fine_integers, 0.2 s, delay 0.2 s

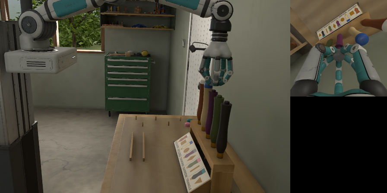R 772 -163 1221, -1 -4 -100, 100 10 -1, 28, tips 0 -21 145, 21 -7 145, 13 18 145, -13 18 145, -21 -6 145. Base. Camera 492 -1089 1418, 2 96 -27, 100 -1 3
77207,-16285,122091,20929,23119,-572,2793,0,-2124,14498,2084,-695,14536,1300,1840,14529,-1263,1816,14504,-2052,-622,14482,0,0,0

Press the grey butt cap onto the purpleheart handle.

77255,-16248,120741,20933,23121,-449,1343,0,355,12913,-1323,543,11890,-717,-1204,11882,822,-1092,11908,1244,390,12079,0,-21,2
